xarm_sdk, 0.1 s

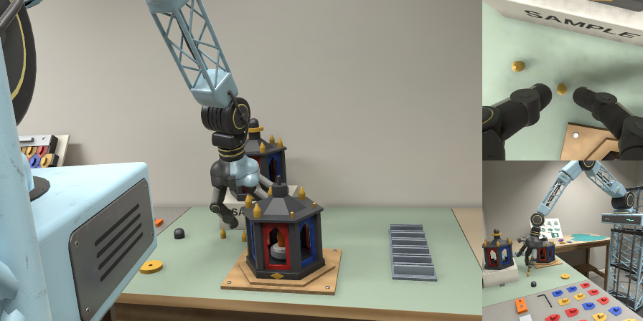R 861 -97 57, 26 -2 -96, -1 -100 2, 22, tips 0 -24 176, 30 125 157, 0 21 178, -30 124 157. Camera -205 -253 423, 97 13 -20, 12 -99 -8
arm.set_servo_cartesian([861.5, -96.7, 57.1, 178.9, -15.3, -0.1])
arm.set_gripper_position(122)
arm.move_thumb(0.0, -23.8, 176.0)
arm.move_index(30.3, 124.9, 156.7)
arm.move_middle(0.0, 21.4, 177.9)
arm.move_ring(-30.3, 124.4, 157.3)

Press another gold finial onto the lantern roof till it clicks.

arm.set_servo_cartesian([860.7, -97.1, 49.9, 178.9, -15.3, -0.1])
arm.move_thumb(0.0, -24.0, 176.0)
arm.move_index(30.3, 124.8, 156.8)
arm.move_middle(0.0, 21.1, 177.9)
arm.move_ring(-30.3, 123.8, 157.9)
